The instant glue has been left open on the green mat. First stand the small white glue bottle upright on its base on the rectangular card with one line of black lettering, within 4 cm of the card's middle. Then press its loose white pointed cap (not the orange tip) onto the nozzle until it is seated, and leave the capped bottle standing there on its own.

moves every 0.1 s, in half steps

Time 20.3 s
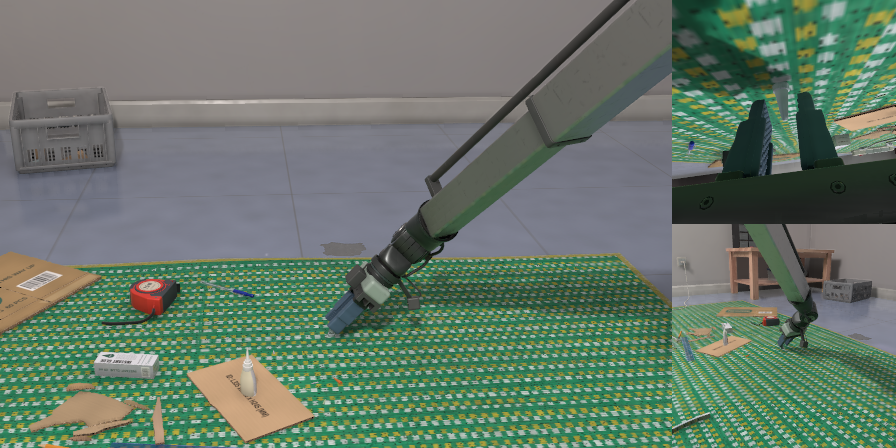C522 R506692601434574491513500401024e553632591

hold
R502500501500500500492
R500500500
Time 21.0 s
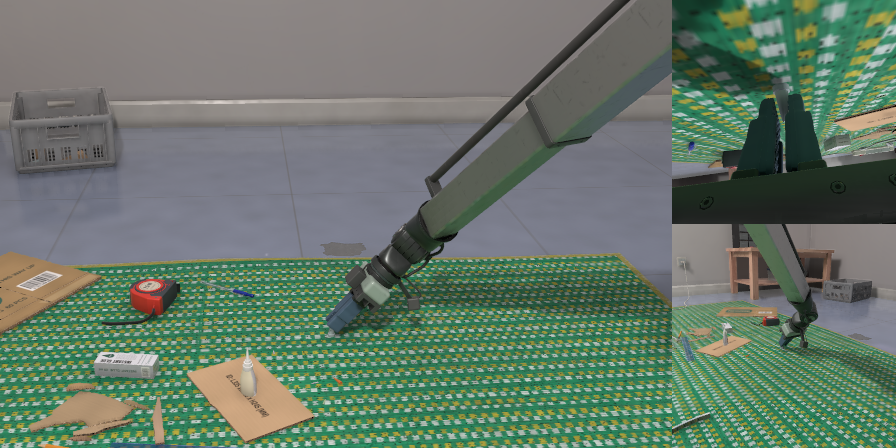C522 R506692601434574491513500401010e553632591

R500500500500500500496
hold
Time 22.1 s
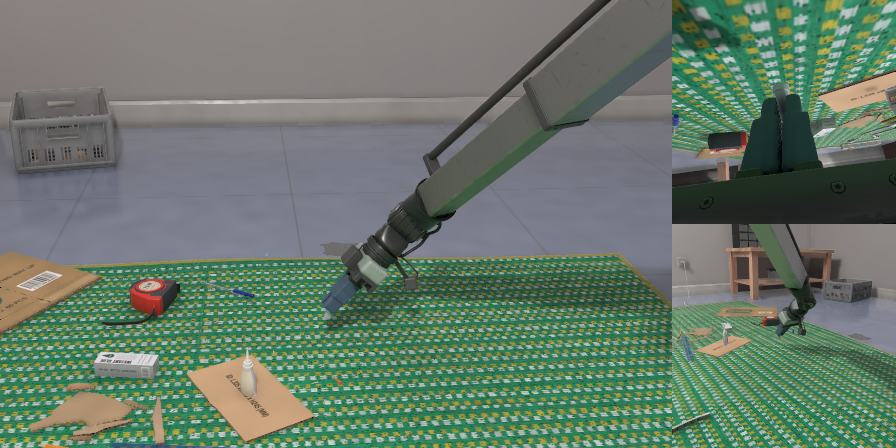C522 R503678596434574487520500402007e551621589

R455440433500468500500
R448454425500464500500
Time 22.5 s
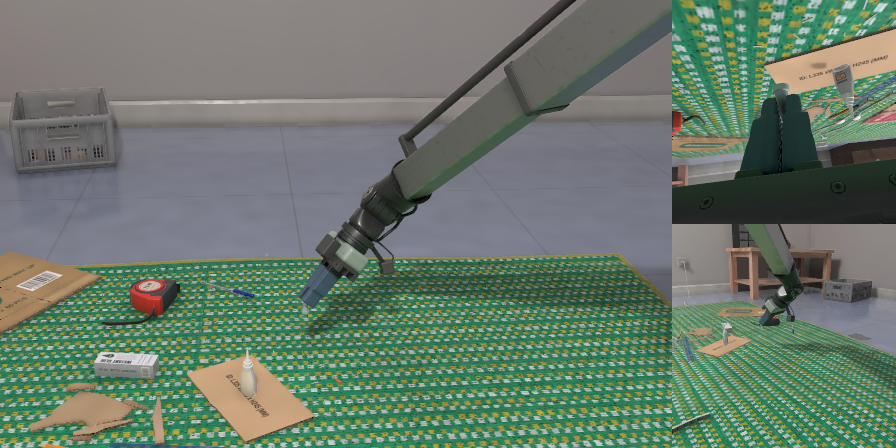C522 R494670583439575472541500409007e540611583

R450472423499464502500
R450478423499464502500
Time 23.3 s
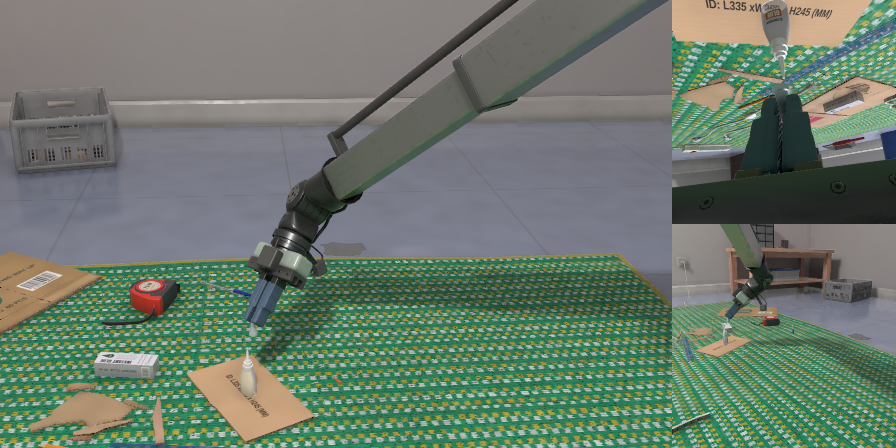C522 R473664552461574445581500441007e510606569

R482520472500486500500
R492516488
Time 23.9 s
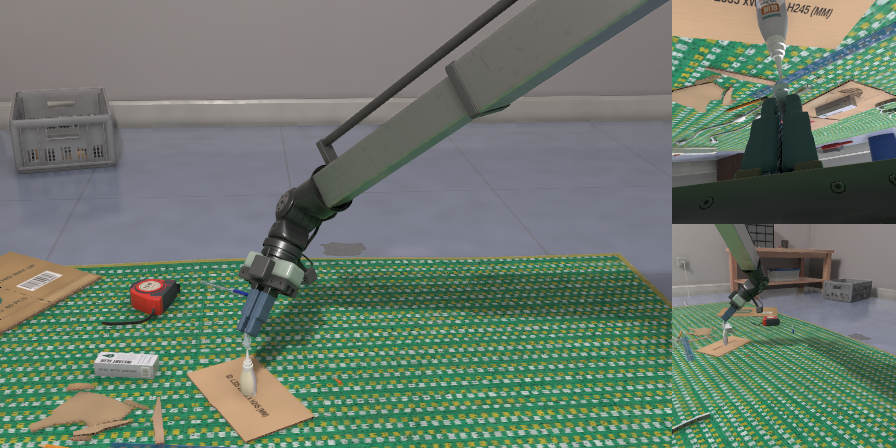C522 R471667548464574443584499446007e505609567

R500504500
R503508500
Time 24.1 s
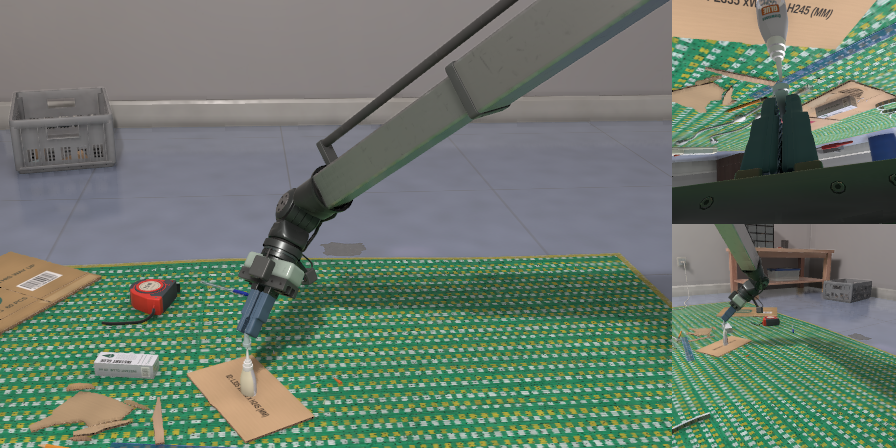C522 R471667548464574443584499446007e505609567

R503512500499498502500
R500512500
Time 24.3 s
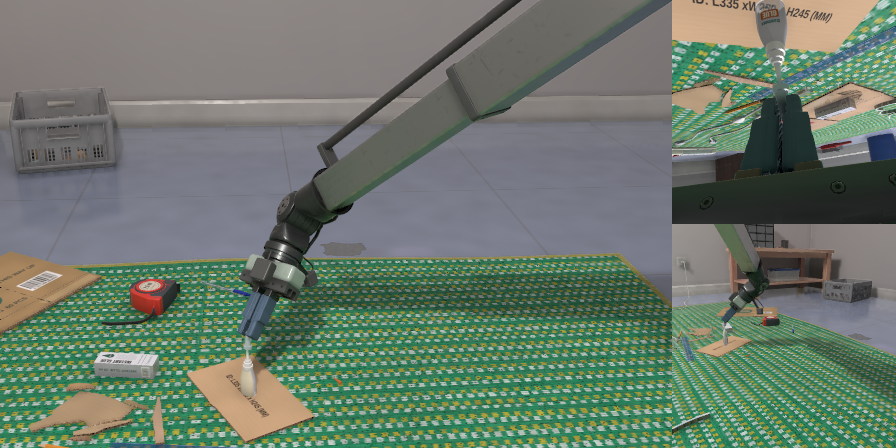C522 R471668548464574442585500447007e506610567

R500512500
R500510500
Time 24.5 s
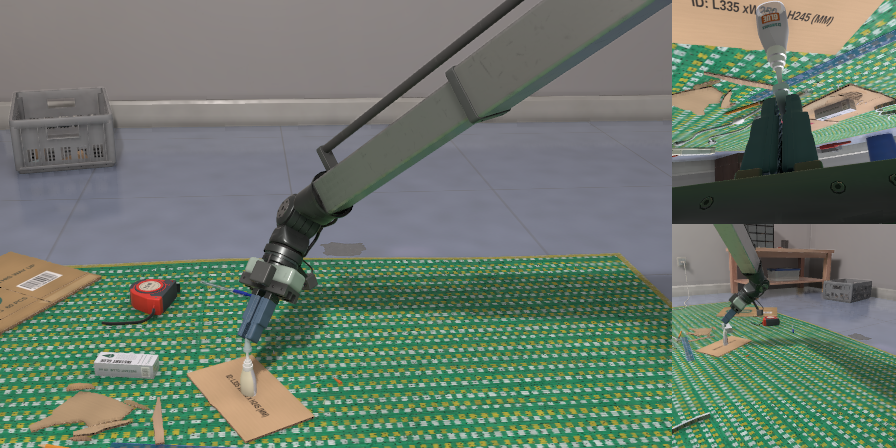C522 R471670548464573442585500447007e505611567

R500510500
R500512500
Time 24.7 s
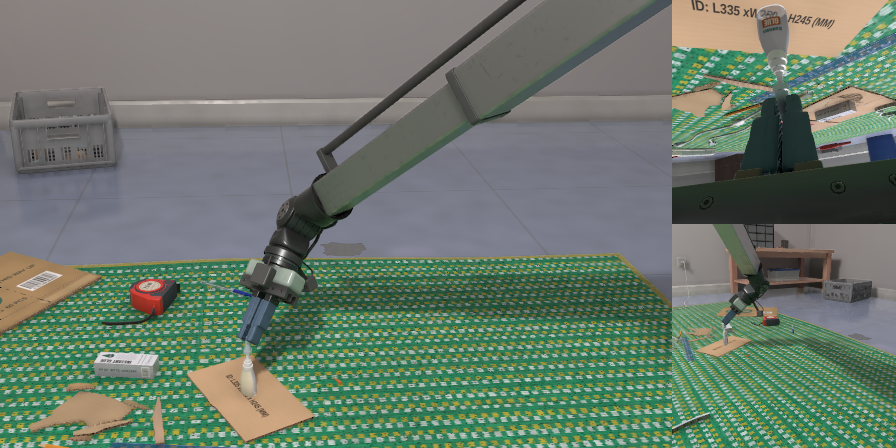C522 R471671548464573442585500447007e505612568

R500512500
R500512500
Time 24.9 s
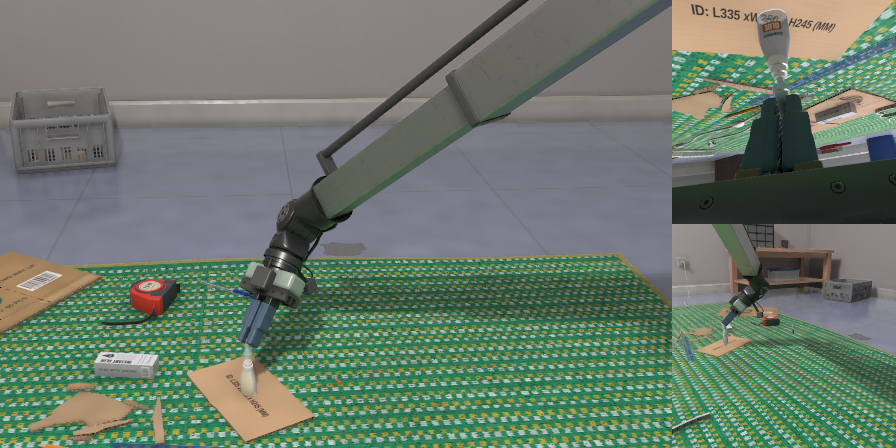C522 R471672548464573442585500447007e505614568

R500510500
R501508498
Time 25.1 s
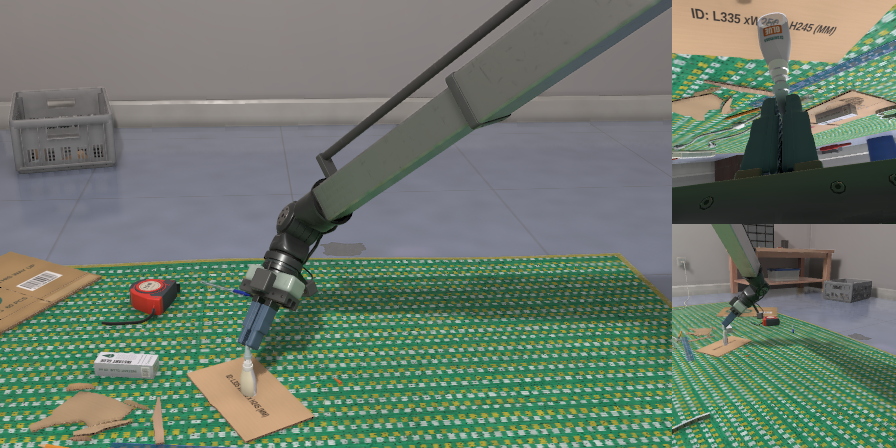C522 R471673548464573442585500447007e505615568

R501506498
R500506500
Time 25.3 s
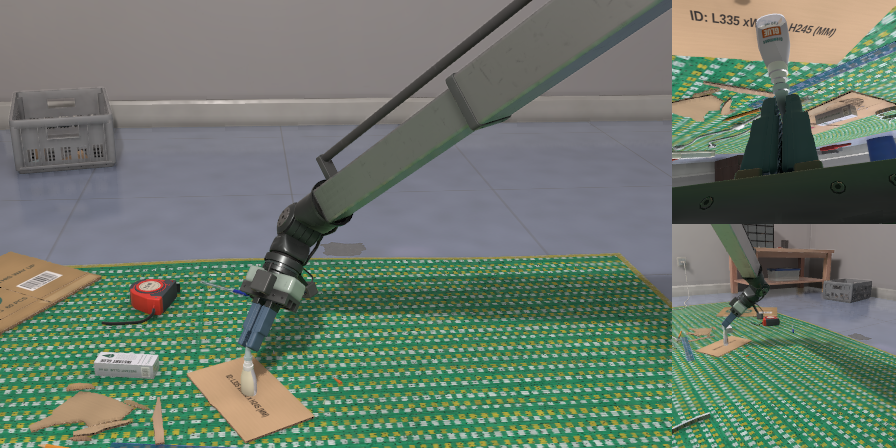C522 R471673548464573442585500447007e505615567

R500506500
R500506500
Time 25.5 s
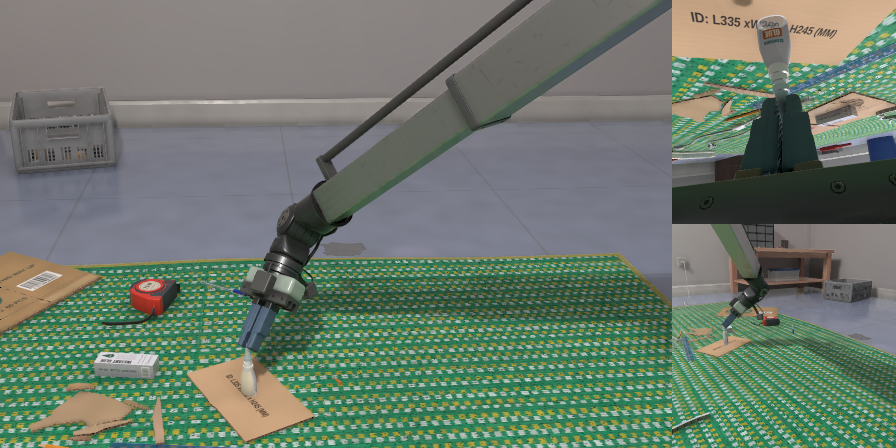C522 R471674548464573442585500447007e505616568

R500508500
R500510500
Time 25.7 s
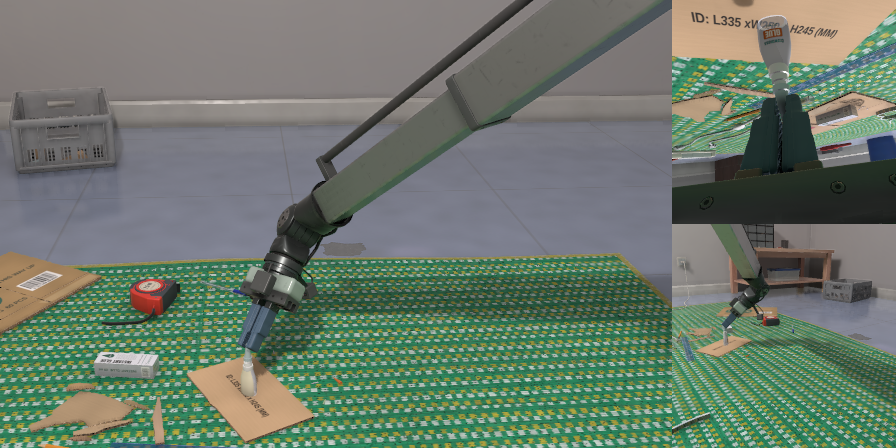C522 R471674548464573442585500447007e505616568

R501512498
R501514498
hold
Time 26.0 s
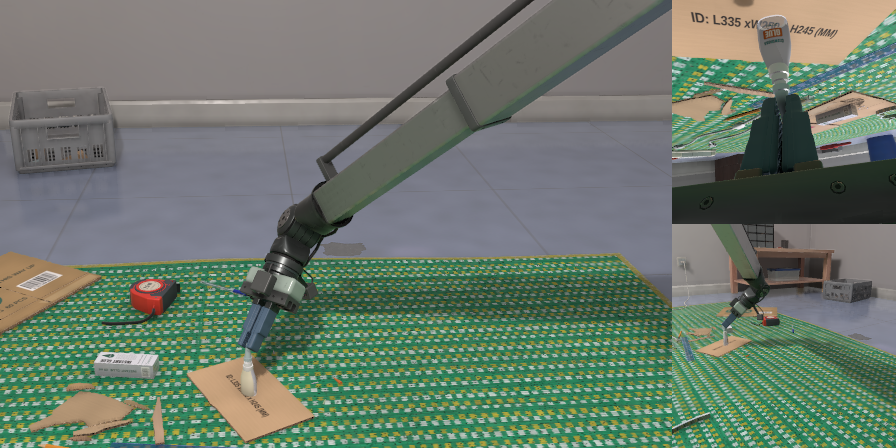C522 R471674548464573442585500447007e506616568

R500500500500500500500
R500500500501500498500
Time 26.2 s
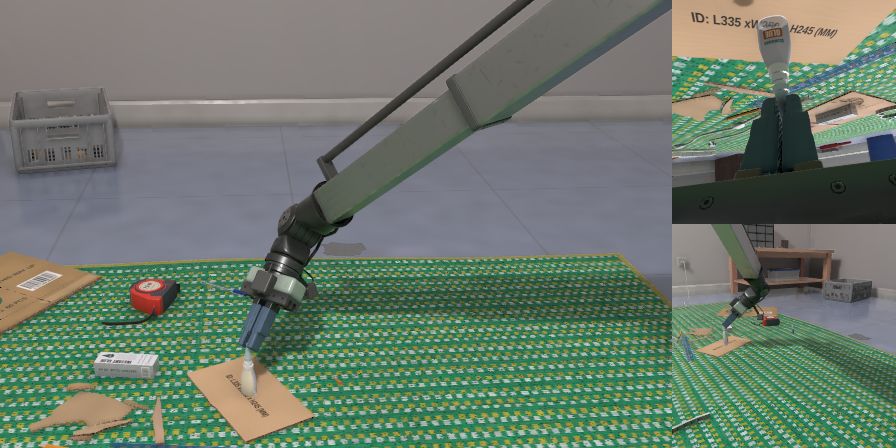C522 R471674548464573442585500447007e506616568

R498502499
hold
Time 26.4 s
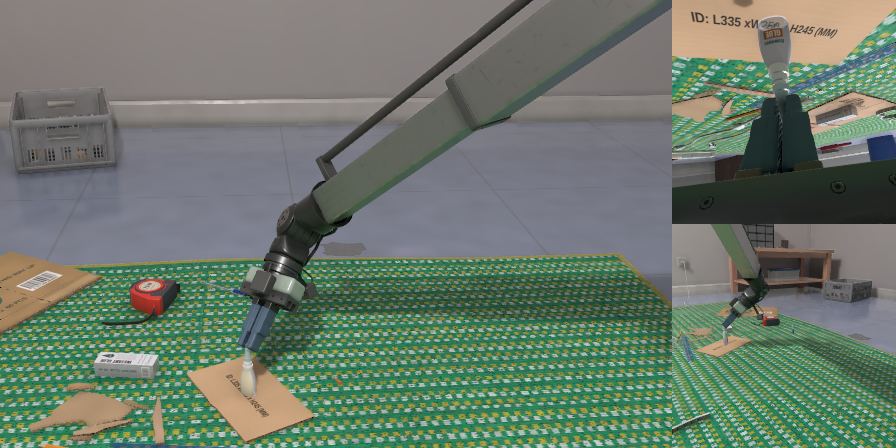C522 R471674548464573442585500447007e505616568

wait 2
R501498498
R501492498
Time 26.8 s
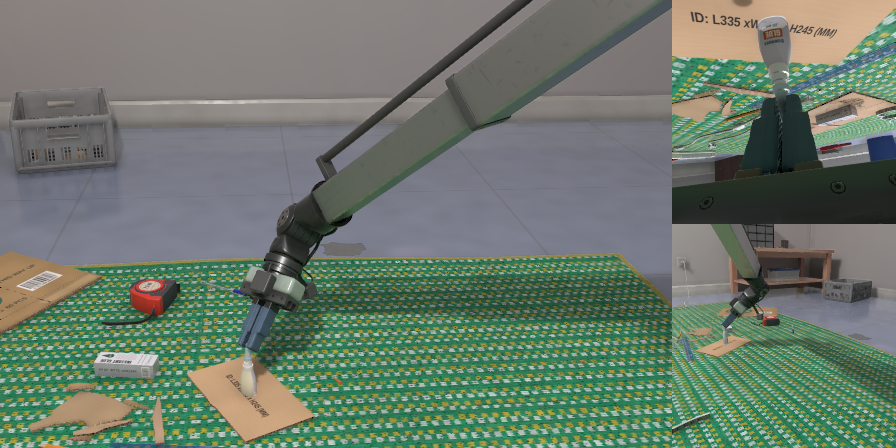C522 R471673548464573442585500447007e505616568

hold
hold
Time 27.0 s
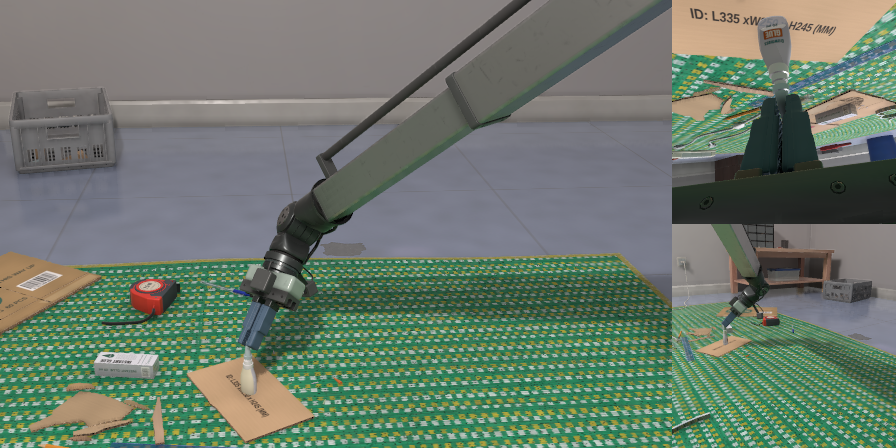C522 R471673548464573442585500447007e505615568

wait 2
R500504500
R500506500
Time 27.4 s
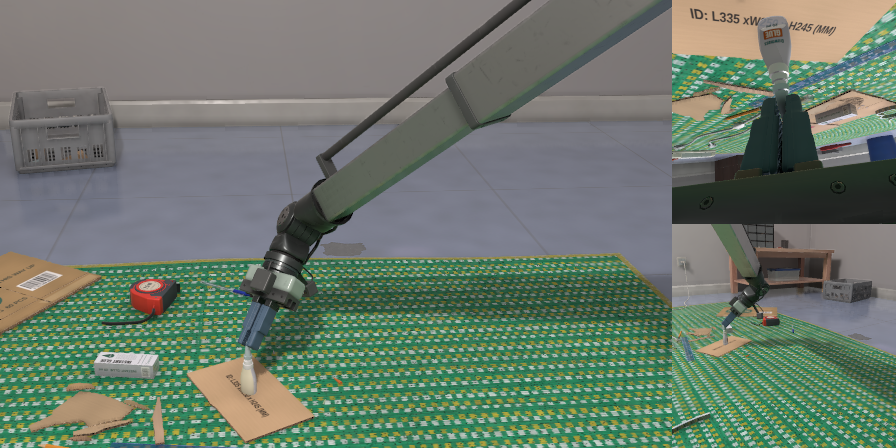C522 R471673548464573442585500447007e505615568

R500506500
R500504500
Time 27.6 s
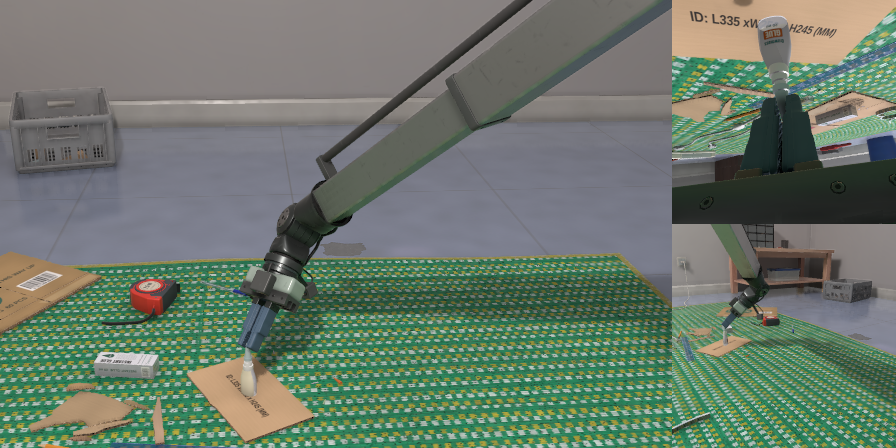C522 R471674548464573442585500447007e505616568

hold
R500500500
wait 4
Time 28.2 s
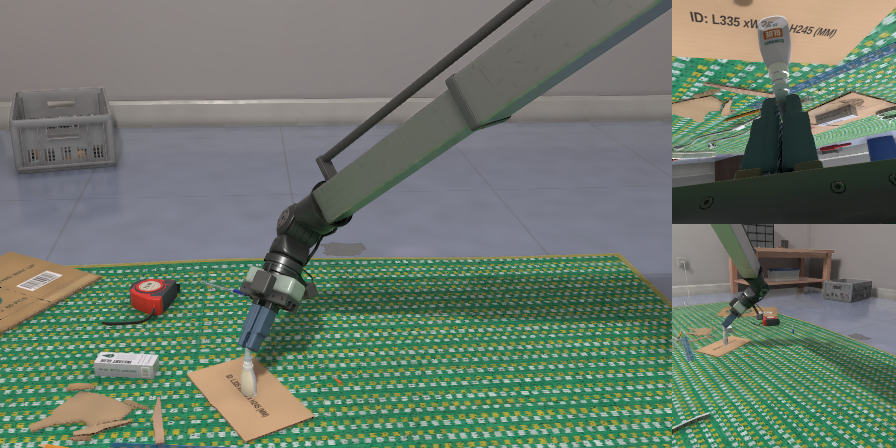C522 R471674548464573442585500447007e505616568

hold
R500500500500500500517
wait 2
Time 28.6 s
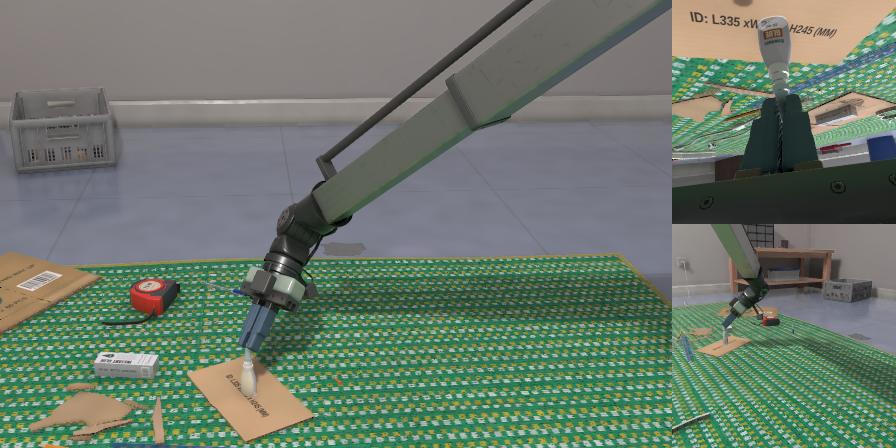C522 R471674548464573442585500447007e505616568

hold
hold
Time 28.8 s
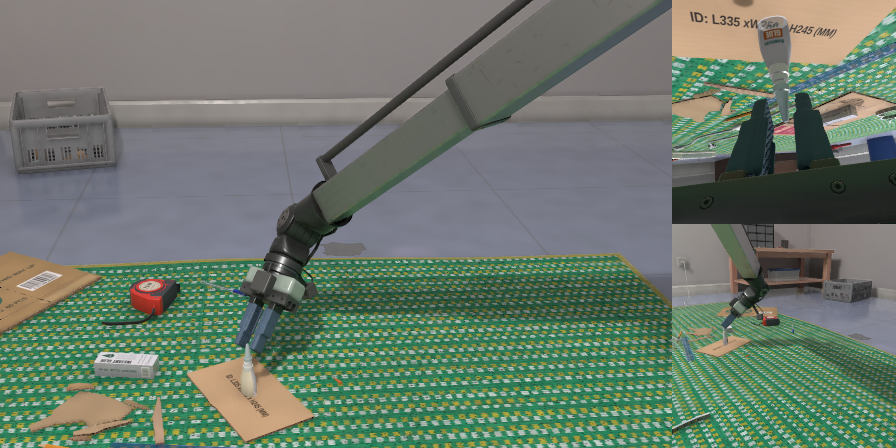C522 R471674548464573442585500447024e505616568

hold
R503494505500500500540
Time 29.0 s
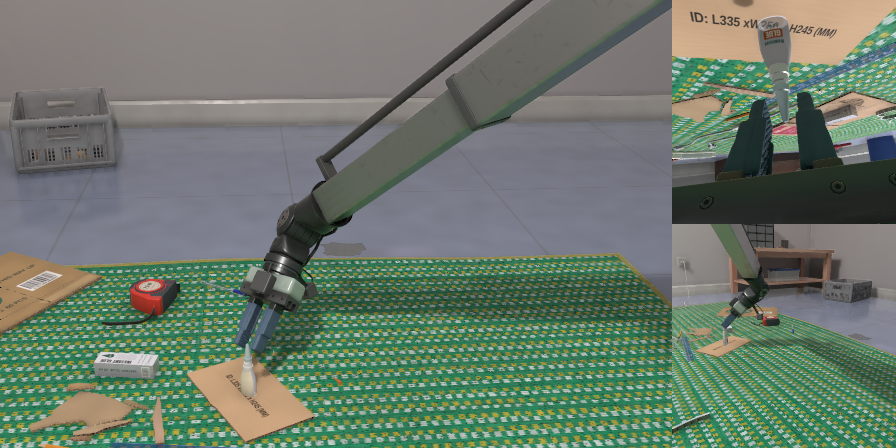C522 R471674548464573442585500447028e505616568

R510480516500500500540
R516458527500500500540
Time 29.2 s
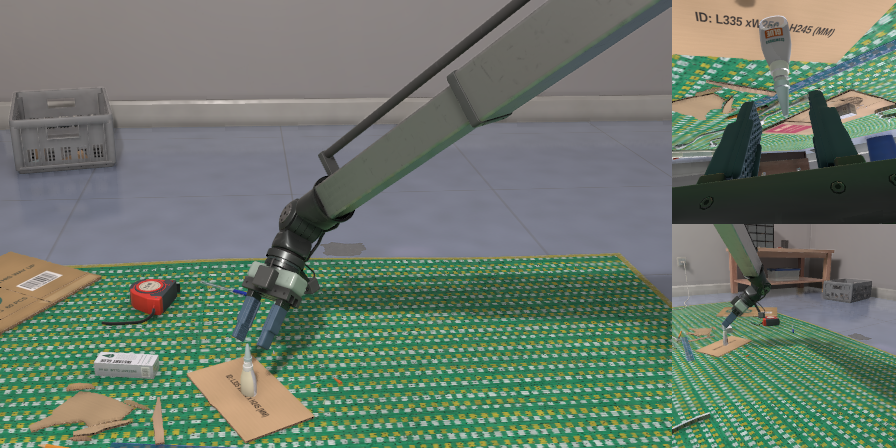C522 R472671550464573442585500447046e506614569

R523432538500500500540
R526412543500500500540
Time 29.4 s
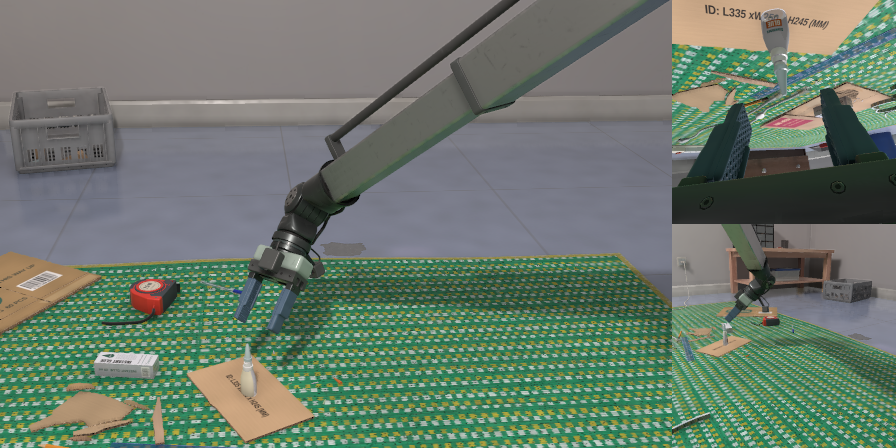C522 R475663554464573442585500447063e508608572

R525402542500500500534
R521410531
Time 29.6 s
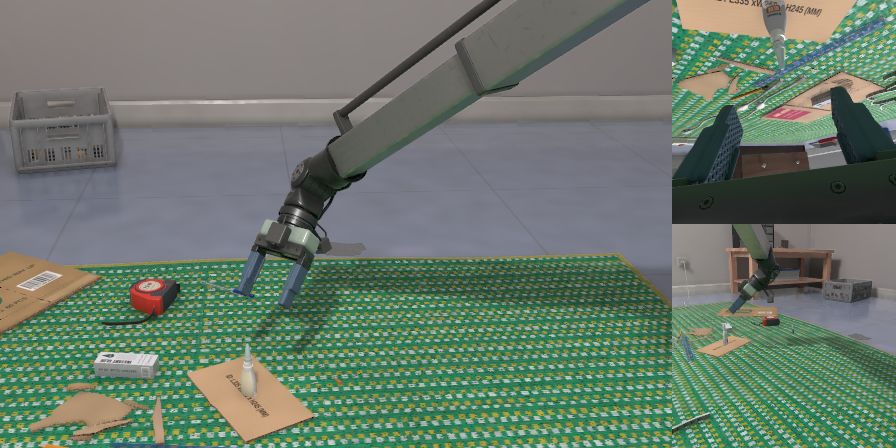C522 R477653558464573442585500447080e511598576

R513428524
R508454515
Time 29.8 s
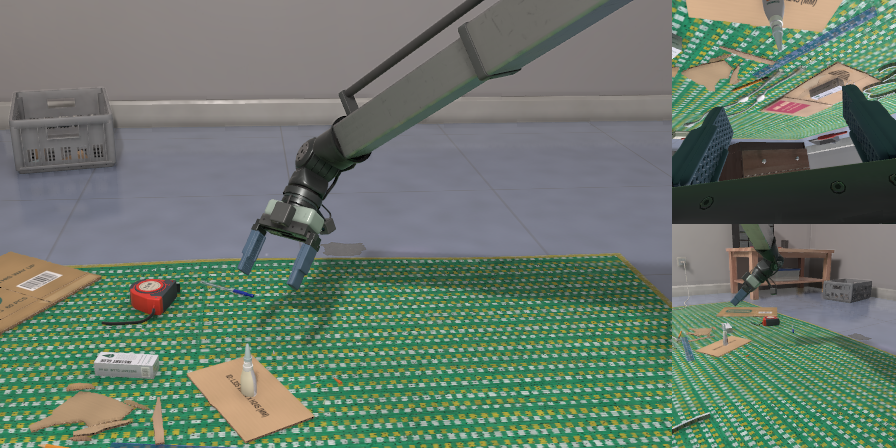C522 R479646560464573442585500447094e513591578

R502480507
hold
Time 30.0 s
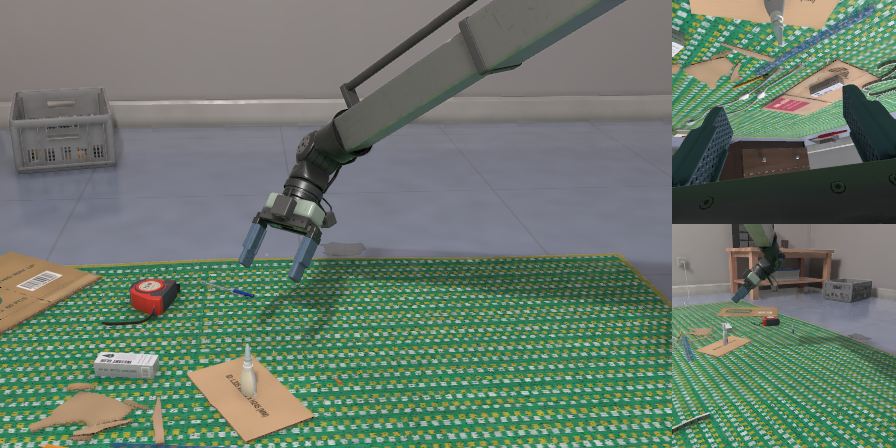C522 R479644561464573442585500447094e513588579

hold
hold
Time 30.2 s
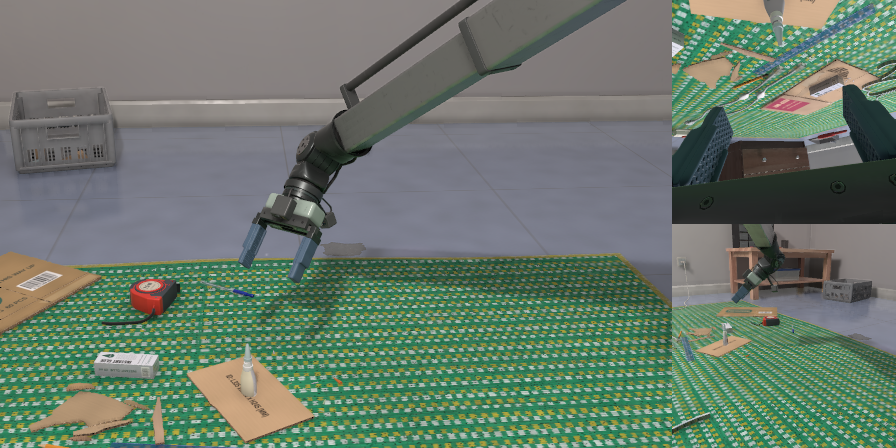C522 R479645561464573442585500447094e513588579

hold
hold
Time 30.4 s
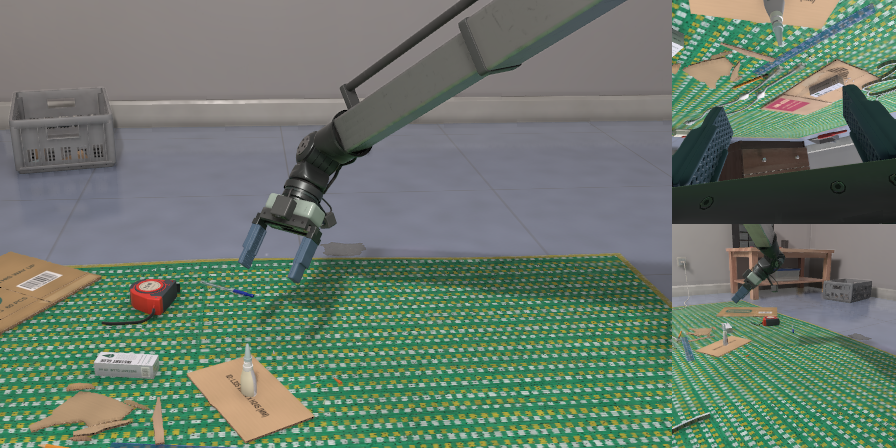C522 R479645561464573442585500447094e513588579

hold
hold
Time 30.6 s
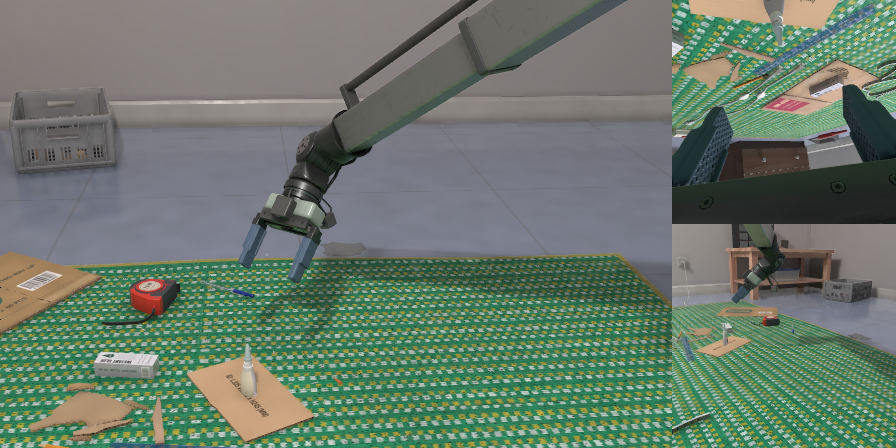C522 R479645561464573442585500447094e513588579

hold
hold
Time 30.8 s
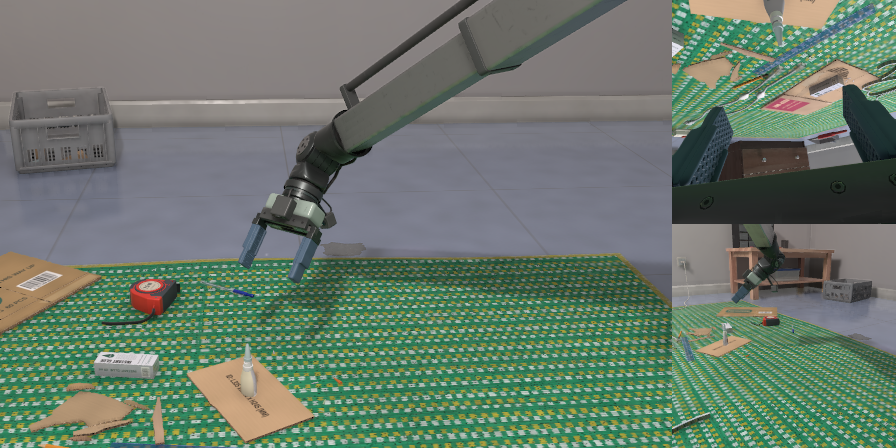C522 R479645561464573442585500447094e513588579

done
